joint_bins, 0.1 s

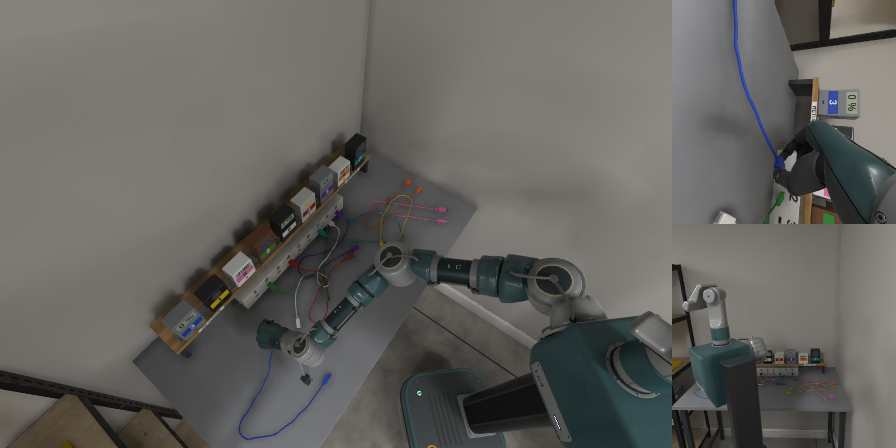R joints 60 31 -87 64 10 -65 43, 689 -285 61, 7 -70 -71, 100 9 1, 3, tips 14 35 124, 15 62 125, 7 45 63, -10 41 57, -22 42 51. Torso joints 811. Base. Camera 526 45 1119, -6 -55 -83, -99 11 0

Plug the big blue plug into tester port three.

125 148 127 140 124 155 121 0 128 129 127 128 127 127 128 128 128 128 129 127 128 128 128 128 128 128 128
